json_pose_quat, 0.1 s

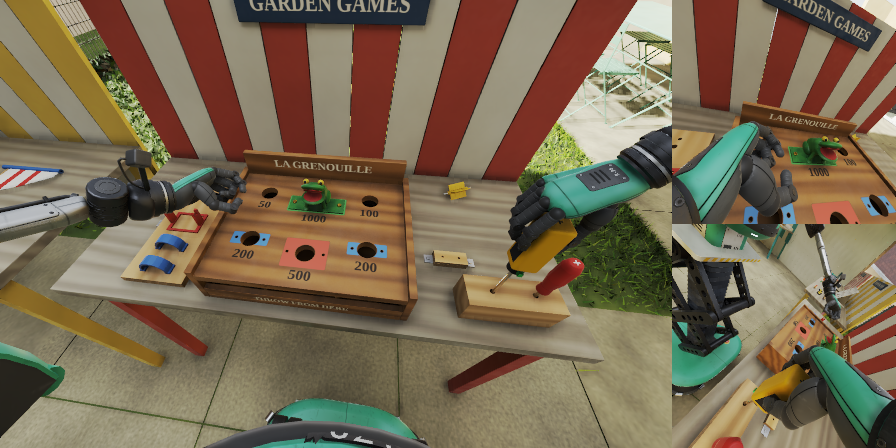R 405 -273 1000, 0 1 -100, -15 99 1, 33, tips 27 24 124, 20 74 126, 3 70 125, -13 63 121, -28 66 109. L 487 263 952, 14 -81 -57, -99 -17 -1, 10, tips 17 -29 106, 18 -65 108, 6 -44 74, -10 -40 66, -22 -40 59. Base. Head 8 45. Camera 117 11 1334, 64 10 -76, 14 -99 -1
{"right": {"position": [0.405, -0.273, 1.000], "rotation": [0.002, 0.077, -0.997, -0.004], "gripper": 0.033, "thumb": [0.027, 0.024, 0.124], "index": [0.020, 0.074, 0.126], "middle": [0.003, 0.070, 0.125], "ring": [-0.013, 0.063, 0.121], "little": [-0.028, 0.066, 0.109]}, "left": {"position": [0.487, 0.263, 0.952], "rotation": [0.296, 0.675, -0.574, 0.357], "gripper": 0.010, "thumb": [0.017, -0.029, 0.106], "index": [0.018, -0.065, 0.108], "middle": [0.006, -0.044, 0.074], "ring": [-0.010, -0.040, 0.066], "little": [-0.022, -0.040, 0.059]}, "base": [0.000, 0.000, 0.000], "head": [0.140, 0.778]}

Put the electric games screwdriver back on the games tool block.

{"right": {"position": [0.404, -0.272, 0.996], "gripper": 0.019, "thumb": [0.024, 0.064, 0.107], "index": [0.020, 0.046, 0.118], "middle": [0.004, 0.058, 0.121], "ring": [-0.013, 0.060, 0.120], "little": [-0.027, 0.066, 0.109]}, "head": [0.140, 0.776]}
